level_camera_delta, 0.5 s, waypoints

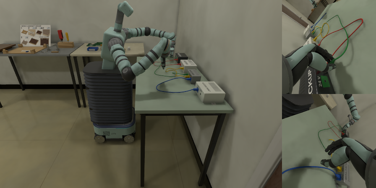R 164 403 1105, 10 100 -1, 13 0 99, 26, tips 13 20 105, 20 58 105, 5 59 106. L 313 485 1631, 2 100 0, -2 0 100, 7, tips 12 -27 104, 20 -46 105, 5 -46 106. Base. Camera 1343, 0 50 87, 100 0 0

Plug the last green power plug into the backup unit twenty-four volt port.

R500500500500500500501t500500500i500500500m500500500 L516518514499509488493t499489497i499505498m500507496 B500500500
